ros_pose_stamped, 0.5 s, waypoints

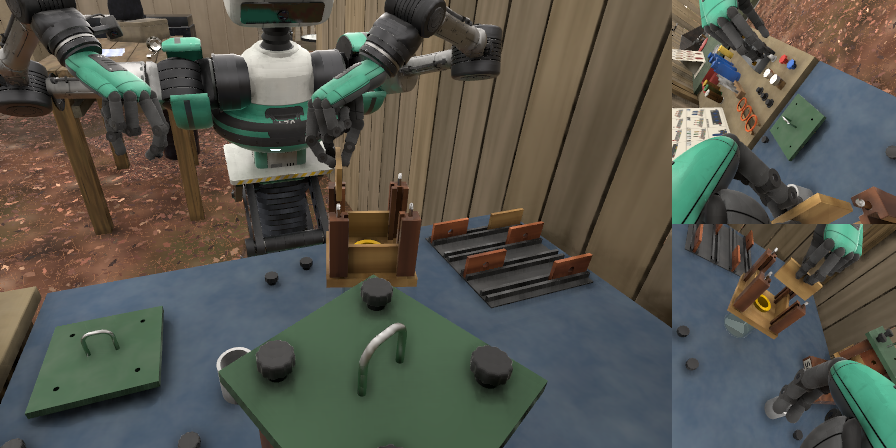R 405 -281 294, 13 -7 -99, 54 84 1, 44, tips 15 17 125, 23 76 126, 7 76 125, -10 40 66, -22 39 60. L 516 1 288, 19 -4 -98, 15 99 -2, 3, tips 14 -35 125, 23 -52 126, 6 -55 125, -10 -43 56, -22 -42 51. Base. Camera 1057 -170 513, -82 26 -51, 30 95 0
right_pose: {position: {x: 0.4050, y: -0.2815, z: 0.2940}, orientation: {x: 0.280, y: 0.957, z: -0.016, w: 0.070}}
right_gripper: {position: 0.0442}
right_thumb: {thumb_x: 0.0149, thumb_y: 0.0170, thumb_z: 0.1247}
right_index: {index_x: 0.0235, index_y: 0.0762, index_z: 0.1257}
right_middle: {middle_x: 0.0066, middle_y: 0.0763, middle_z: 0.1253}
right_ring: {ring_x: -0.0097, ring_y: 0.0403, ring_z: 0.0662}
right_little: {little_x: -0.0216, little_y: 0.0393, little_z: 0.0595}
left_pose: {position: {x: 0.5158, y: 0.0010, z: 0.2885}, orientation: {x: 0.072, y: 0.993, z: -0.015, w: 0.096}}
left_gripper: {position: 0.0032}
left_thumb: {thumb_x: 0.0140, thumb_y: -0.0352, thumb_z: 0.1250}
left_index: {index_x: 0.0235, index_y: -0.0520, index_z: 0.1261}
left_middle: {middle_x: 0.0057, middle_y: -0.0549, middle_z: 0.1247}
left_ring: {ring_x: -0.0103, ring_y: -0.0427, ring_z: 0.0558}
left_little: {little_x: -0.0219, little_y: -0.0418, little_z: 0.0505}
base: {forward: 0.0000, left: 0.0000, turn_left: 0.000}

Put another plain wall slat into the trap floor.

right_pose: {position: {x: 0.4050, y: -0.2814, z: 0.2940}, orientation: {x: 0.282, y: 0.957, z: -0.018, w: 0.069}}
right_gripper: {position: 0.0438}
right_index: {index_x: 0.0235, index_y: 0.0763, index_z: 0.1257}
right_ring: {ring_x: -0.0098, ring_y: 0.0403, ring_z: 0.0659}
right_little: {little_x: -0.0215, little_y: 0.0390, little_z: 0.0591}
left_pose: {position: {x: 0.5156, y: 0.0009, z: 0.2740}, orientation: {x: 0.072, y: 0.993, z: -0.015, w: 0.096}}
left_gripper: {position: 0.0000}
left_thumb: {thumb_x: 0.0193, thumb_y: -0.0512, thumb_z: 0.1199}
left_index: {index_x: 0.0226, index_y: -0.0483, index_z: 0.1241}
left_middle: {middle_x: 0.0057, middle_y: -0.0489, middle_z: 0.1217}
left_ring: {ring_x: -0.0097, ring_y: -0.0422, ring_z: 0.0556}
left_little: {little_x: -0.0213, little_y: -0.0413, little_z: 0.0513}
base: {forward: -0.0002, left: 0.0000, turn_left: 0.000}
